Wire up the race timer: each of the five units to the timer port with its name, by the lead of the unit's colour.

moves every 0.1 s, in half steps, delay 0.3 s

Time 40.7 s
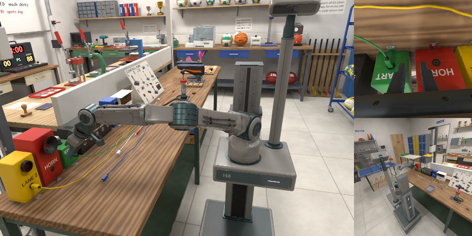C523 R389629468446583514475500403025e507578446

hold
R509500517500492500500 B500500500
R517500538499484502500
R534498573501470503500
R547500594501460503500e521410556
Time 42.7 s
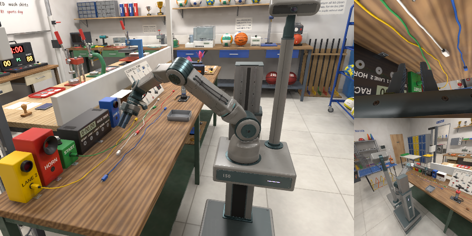C523 R427630541458576450577500436025e506553509

R537528561498466499500
R526526543500474500500
R518520529500482500500
R508510514500490500500
hold
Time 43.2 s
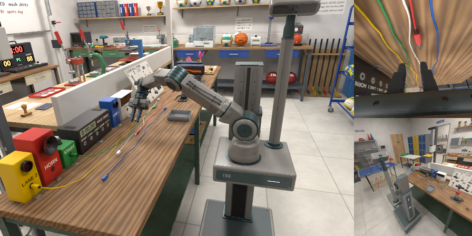C523 R440633563479575437595500468025e503567532

R500500500
hold
hold
R501508491500500500497
R500518484
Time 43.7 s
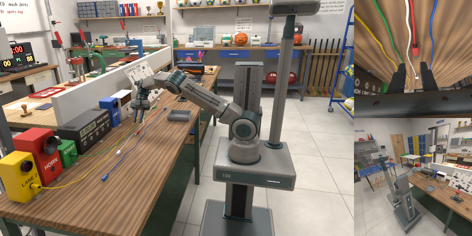C523 R442636567484574435597500476025e502571536

R500530472
R497538468499500502500
R498540471
R498536483
R501526491
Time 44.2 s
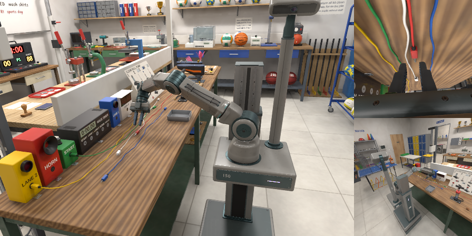C523 R442640563484574435597500476022e501571534

R500518496
hold
hold
hold
R500498500500500500478
